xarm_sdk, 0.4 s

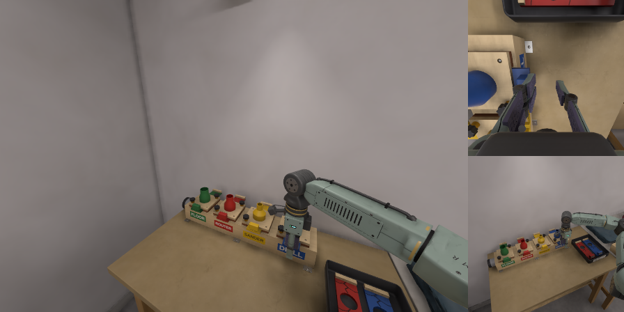R 697 56 114, 0 0 -100, -100 1 0, 37. Base. Camera 239 42 567, 85 43 -29, 45 -89 0
arm.set_servo_cartesian([697.2, 56.4, 114.5, -179.9, 0.0, -90.3])
arm.set_gripper_position(263)
base.move(0.0, 0.0, 0.0)

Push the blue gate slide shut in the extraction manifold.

arm.set_servo_cartesian([710.5, 55.8, 114.4, -179.8, 0.0, -90.3])
base.move(-0.2, -0.1, 0.0)
